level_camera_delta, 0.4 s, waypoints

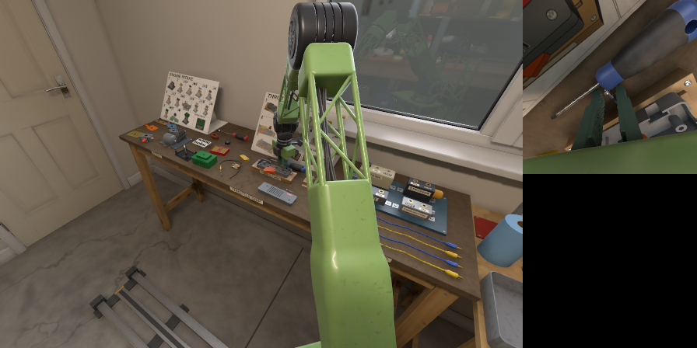R 98 654 882, 0 100 0, 54 0 -84, 19. Head -12 38. Camera 652, 0 61 79, 100 0 0

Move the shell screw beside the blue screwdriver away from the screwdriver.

R500503500499500500493 E499500
